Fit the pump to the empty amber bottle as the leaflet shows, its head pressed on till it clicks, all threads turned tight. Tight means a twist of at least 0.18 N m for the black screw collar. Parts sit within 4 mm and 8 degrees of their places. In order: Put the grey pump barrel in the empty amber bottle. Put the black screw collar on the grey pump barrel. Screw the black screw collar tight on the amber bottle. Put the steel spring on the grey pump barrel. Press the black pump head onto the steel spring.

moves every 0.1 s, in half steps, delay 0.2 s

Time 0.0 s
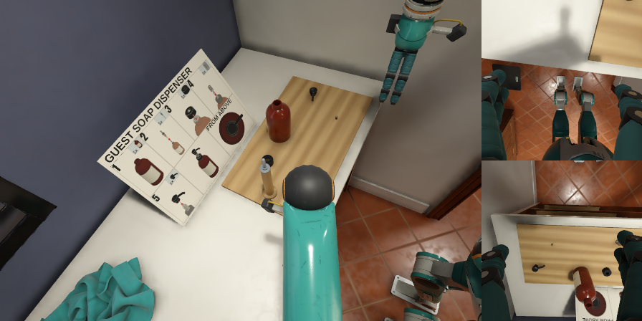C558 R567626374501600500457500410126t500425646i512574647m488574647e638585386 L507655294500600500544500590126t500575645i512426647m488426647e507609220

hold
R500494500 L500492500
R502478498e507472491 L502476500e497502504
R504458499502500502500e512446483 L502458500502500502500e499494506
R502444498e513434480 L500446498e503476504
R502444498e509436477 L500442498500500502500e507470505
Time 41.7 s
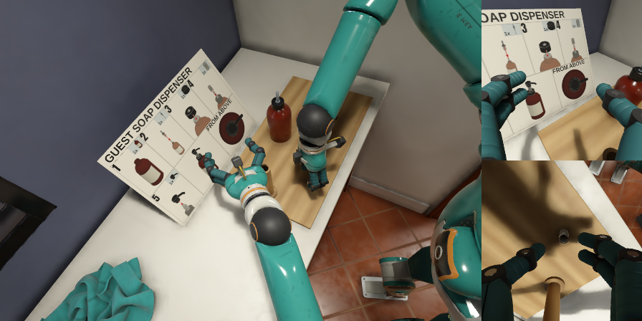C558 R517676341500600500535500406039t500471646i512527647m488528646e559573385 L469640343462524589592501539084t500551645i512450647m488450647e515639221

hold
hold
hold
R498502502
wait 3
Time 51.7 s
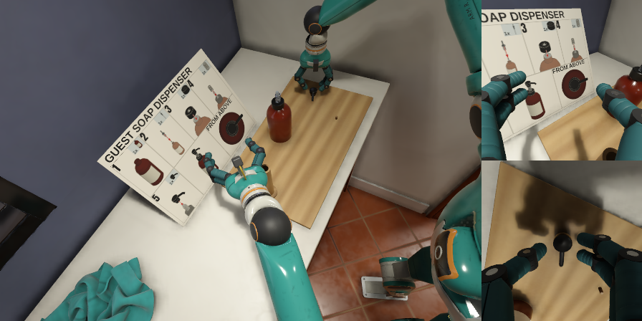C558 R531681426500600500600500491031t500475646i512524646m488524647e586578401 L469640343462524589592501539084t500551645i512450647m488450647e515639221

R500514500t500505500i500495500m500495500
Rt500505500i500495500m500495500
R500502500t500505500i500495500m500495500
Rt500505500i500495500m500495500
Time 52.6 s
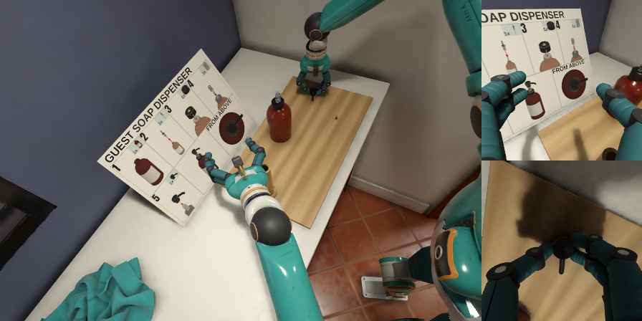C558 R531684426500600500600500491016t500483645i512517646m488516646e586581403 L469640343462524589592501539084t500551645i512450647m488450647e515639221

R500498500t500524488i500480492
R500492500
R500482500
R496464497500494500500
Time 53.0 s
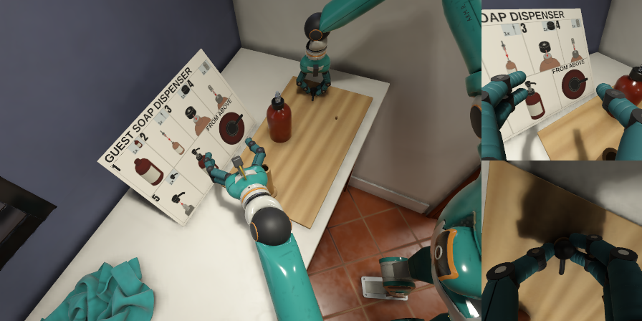C558 R531683426500600500600500491015t500484645i512517646m488516646e586580402 L469640343462524589592501539084t500551645i512450647m488450647e515639221

R491444495500486500500
R479420489500466500500
R470404482500444498500
R461394477500430498500
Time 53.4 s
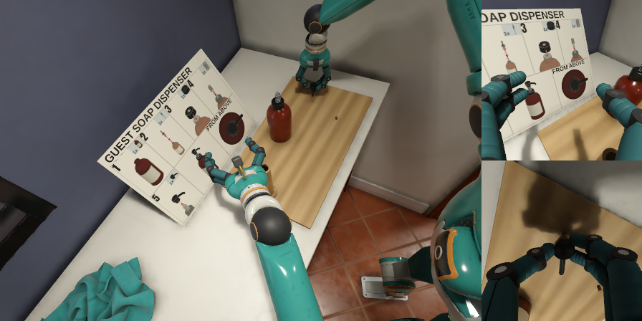C558 R529674425499600500600501500015t500484645i512517646m488516646e587573399 L469640343462524590592501539084t500551645i512450647m488450647e515639221

R459396474498422500500
R461408475498412500500e504500501
R465420475500404498500e497508506
R469432476500398498500e495516509
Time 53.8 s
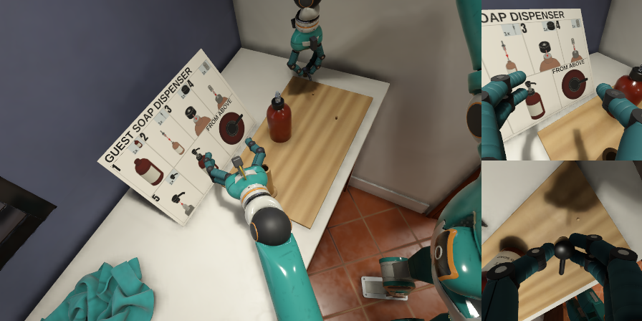C558 R521651420499600500585501552015t500484644i512517646m488516646e589570397 L469640343462524590592501539084t500551645i512450647m488450647e515639221

R469438476500396500500e489518509
R469444476500396500500e482510502
R471448476500394500500e477496493
R471456472500394500500
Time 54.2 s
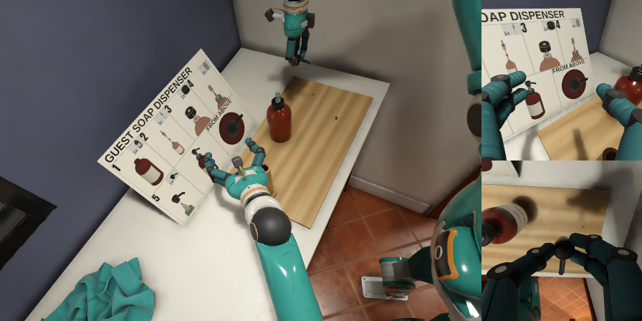C558 R514637414500600500525500597015t500484644i512517646m488516646e586573398 L469640343462524589592501539084t500551645i512450647m488450647e515639221

R472464470500394500500
R472468470500394500500
R472472470500394500500
R472482468500394500500
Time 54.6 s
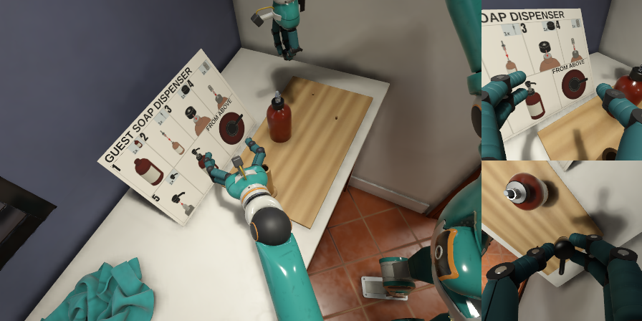C558 R508627408501600500447501585015t500484644i512517646m488516646e580570395 L469640343462524589592501539084t500551645i512450647m488450647e515639221

R473492464500394500500
R475500464500394502500
R476506467500394502500
R482514469500394500500
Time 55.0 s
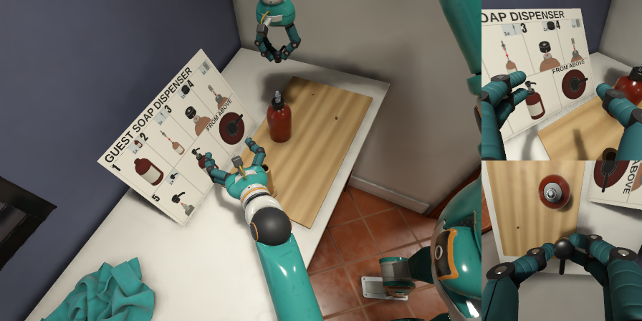C558 R501624400500600500401500511015t500484644i512517646m488516646e575569392 L469640343462524589592501539084t500551645i512450647m488450647e515639221

R486520472500394500500
R487524474500394500500
R487526476500394500500
R487526476500398500500
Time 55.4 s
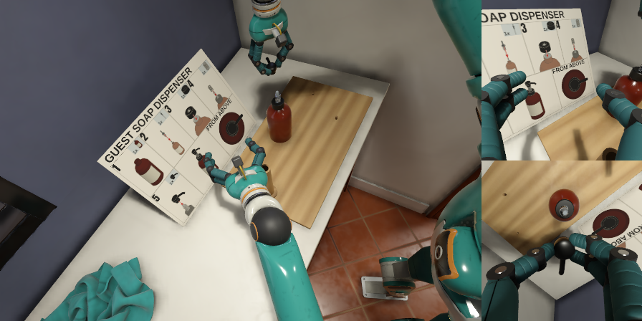C558 R498627394500600500417500444015t500484644i512517646m488516646e572570391 L469640343462524589592501539084t500551645i512450647m488450647e515639221

R489524478500406502500
R492518485500428502500
R497510492500454500500
R499504496500478500500
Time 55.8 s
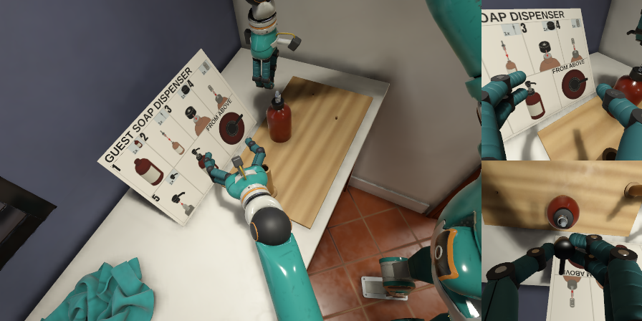C558 R495633389500600500476500403015t500484644i512517646m488516646e570572391 L469640343462524589592501539084t500551645i512450647m488450647e515639221

hold
hold
R500500500500500500500
hold
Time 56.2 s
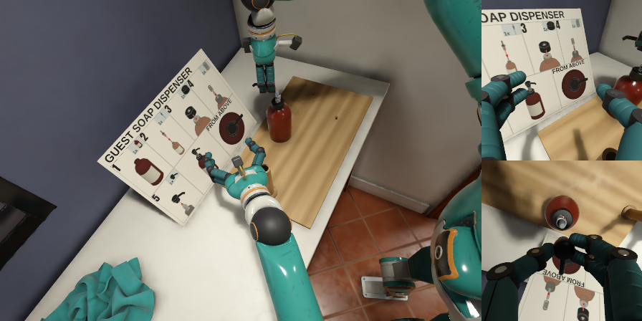C558 R495634388500600500490500400015t500484644i512517646m488516646e570572391 L469640343462524589592501539084t500551645i512450647m488450647e515639221

hold
R506500499498498500500
R514502500496498499500
R522502501494496499500
R524504499494496499500t500523489i500479491m500479491
R516506500496496497500
R506510501498498498500
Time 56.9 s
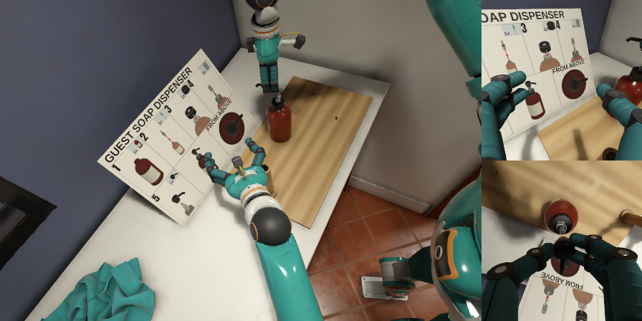C558 R498634388501600496493496400015t500484645i512517646m488516646e573574394 L469640343462524589592501539084t500551645i512450647m488450647e515639221

R502514500
R500516500
R500514500
R500514500
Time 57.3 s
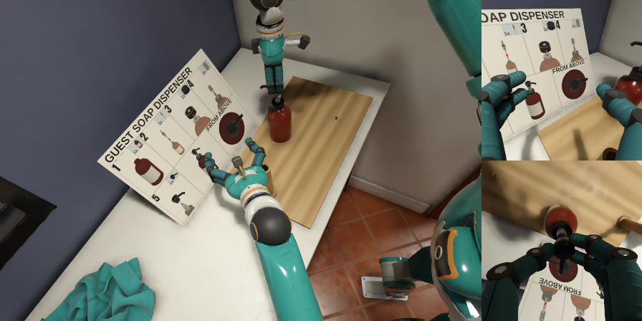C558 R500636388502600495494495400015t500484645i512517646m488516646e574575395 L469640343462524589592501539084t500551645i512450647m488450647e515639221

R500518500
R500520500
R500522502
R500524502
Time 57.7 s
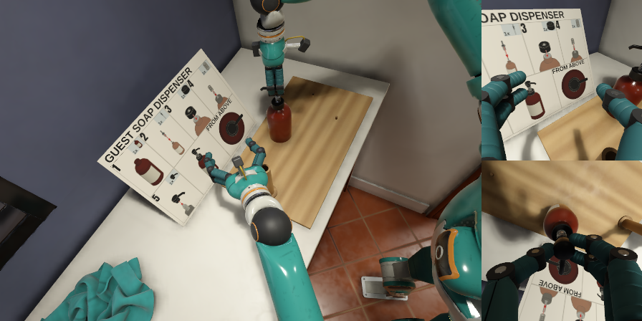C558 R500638388501600495494495400015t500484645i512516646m488516646e574575395 L469640343462524589592501539084t500551645i512450647m488450647e515639221

R502524502t500525488i500481493m500481492
hold
R500510502
R500506502
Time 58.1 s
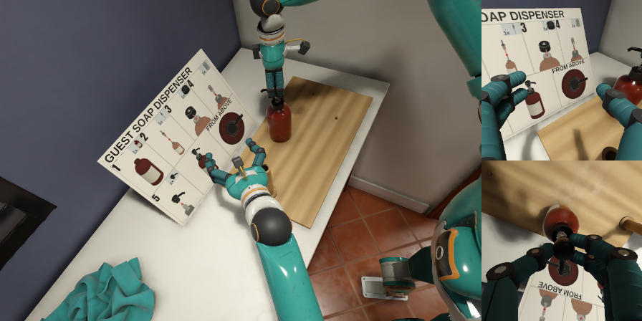C558 R500639388501600495494495400015t500484645i512516646m488516646e574575395 L469640343462524590592501539084t500551645i512450647m488450647e515639221

R500500500
R500496500
hold
hold
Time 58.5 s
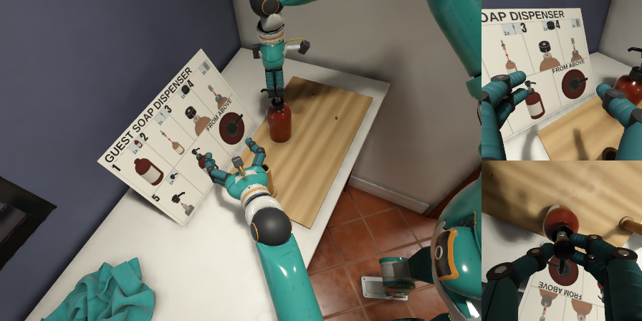C558 R500639388502600495494495400015t500484645i512517646m488516646e573575395 L469640343462524589592501539084t500551645i512450647m488450647e515639221

hold
R500498500
hold
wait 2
Rt500513495i500489496m500490496
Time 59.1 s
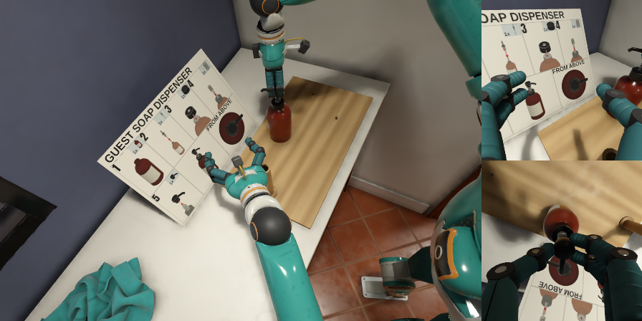C558 R500639388502600495494495400015t500484645i512517646m488516646e574575395 L469639343462524589592501539084t500551645i512450647m488450647e515639221

Rt500499500i500499500m500499500
Rt500499500i500501500m500501500
R500496500t500498500i500503500m500503500
R500486500t500497500i500504500m500504500
R500474498t500492500i500508500m500508500
R502460488t500488500i500511500m500511500
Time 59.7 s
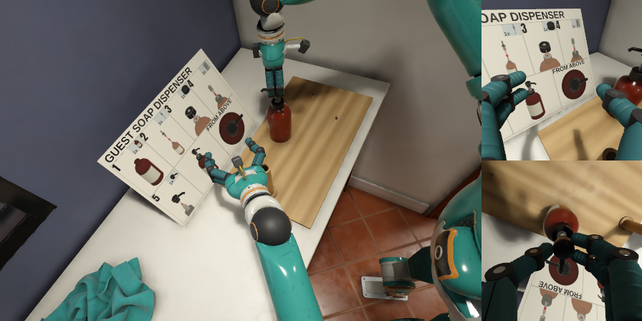C558 R500638388502600495494495400021t500481645i512520647m488519647e574575395 L469640343462524589592501539084t500551645i512450647m488450647e515639221

R501452474i500508500
R502454454
R503466436i500502500
R503472430t500499500
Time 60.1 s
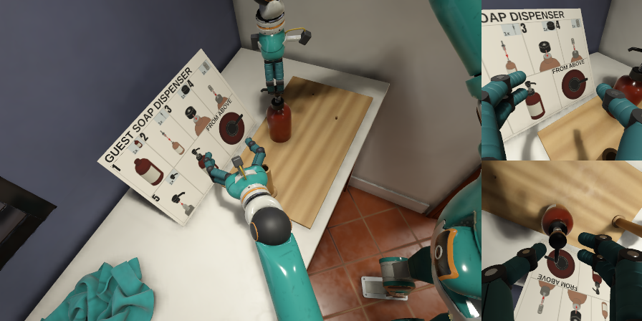C558 R500629384501600495494495400042t500470645i512529647m488529647e574572393 L469640343462524589592501539084t500551645i512450647m488450647e515639221

R503476434
R503482450
R500490468
R500496486
